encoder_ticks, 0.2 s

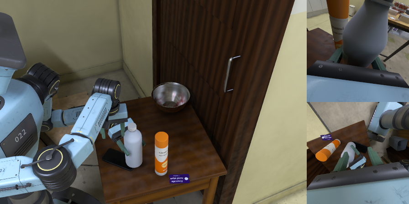R joints 93 -24 -82 72 -89 97 154, 303 214 968, -1 0 -100, -85 -53 0, 58. L joints -27 6 31 126 75 -61 121, 338 309 795, 81 -46 -36, -50 -87 0, 72. Torso joints 220. Camera 727 -443 1818, -28 69 -67, 93 37 -1
3111,1780,1113,2864,1039,3152,3800,58,1741,2118,2402,3482,2901,1352,3420,72,220

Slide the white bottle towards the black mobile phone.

3111,1780,1113,2865,1039,3152,3800,58,1725,2116,2348,3509,2902,1331,3398,66,220
